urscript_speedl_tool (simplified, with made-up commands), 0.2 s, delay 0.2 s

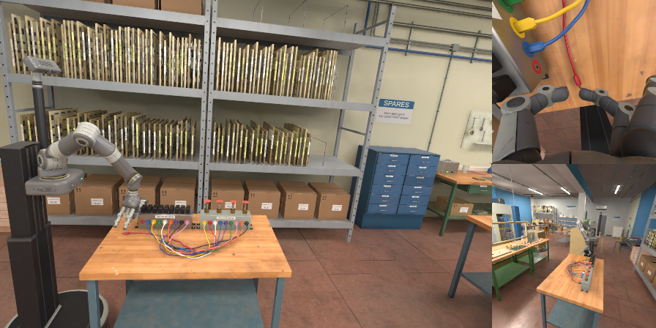R -659 820 1589, -6 100 3, -17 2 -99, 16, tips 0 -21 158, 30 124 157, 0 19 160, -30 125 157. Base. Camera 925, 2 24 97, 100 -8 0

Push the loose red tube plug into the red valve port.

speedl(in_tool([-0.043, 0.008, -0.002, -0.10, 0.01, -0.69]), a=5)
rq_move(229)
set_thumb([0.000, 0.000, 0.000])
set_index([0.000, 0.000, 0.000])
set_middle([0.000, 0.000, 0.000])
set_ring([0.000, 0.000, 0.000])
set_base([0.000, 0.000, 0.00])
